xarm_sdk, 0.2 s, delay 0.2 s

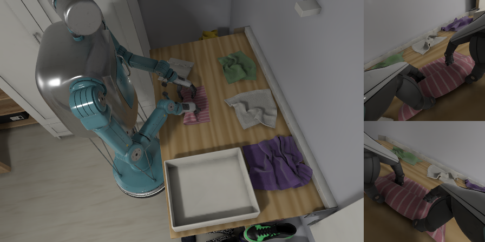R 395 -18 798, 3 31 -95, 100 -6 2, 49, tips 16 17 124, 21 79 125, 5 82 125. L 402 85 799, -1 -31 -95, -100 6 -1, 45, tips 16 -20 124, 21 -79 126, 4 -81 125. Base. Camera 328 -798 1915, 1 55 -84, 98 -18 -11
right.set_servo_cartesian([395.4, -17.8, 798.2, 179.0, -18.0, 86.7])
right.set_gripper_position(430)
right.move_thumb(15.8, 16.8, 124.3)
right.move_index(20.6, 78.6, 125.1)
right.move_middle(4.5, 82.1, 125.2)
left.set_servo_cartesian([402.0, 84.9, 798.5, -179.5, -18.2, -93.8])
left.set_gripper_position(398)
left.move_thumb(15.7, -20.0, 124.0)
left.move_index(21.3, -78.7, 125.6)
left.move_middle(4.1, -81.2, 125.0)
base.move(0.0, 0.0, 0.0)

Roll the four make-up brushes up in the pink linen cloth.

right.set_servo_cartesian([399.3, -17.3, 798.7, 182.7, -17.9, 85.5])
right.set_gripper_position(398)
right.move_thumb(15.2, 16.5, 124.3)
right.move_index(21.1, 77.0, 125.2)
right.move_middle(4.5, 77.7, 125.2)
left.set_servo_cartesian([405.3, 85.5, 799.4, -182.7, -17.9, -92.7])
left.set_gripper_position(436)
left.move_thumb(14.7, -14.7, 124.2)
left.move_index(20.8, -79.0, 125.3)
left.move_middle(4.1, -78.9, 124.8)
base.move(0.0, -0.2, 0.0)
